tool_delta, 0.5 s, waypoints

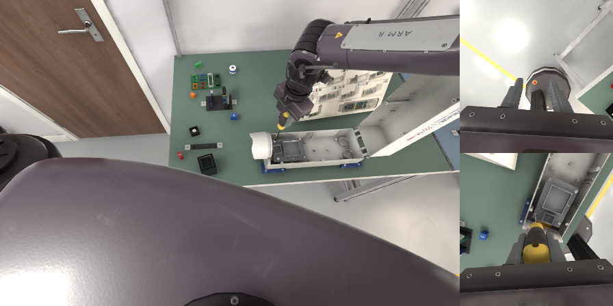R 179 550 366, 0 100 0, 52 0 -86, 31. L -485 546 174, 0 100 -1, 76 0 64, 44. Base. Head 20 66. Camera 1600, 0 91 41, 100 0 0

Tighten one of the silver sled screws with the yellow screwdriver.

R502502500499500372469 L500500500 B500500500
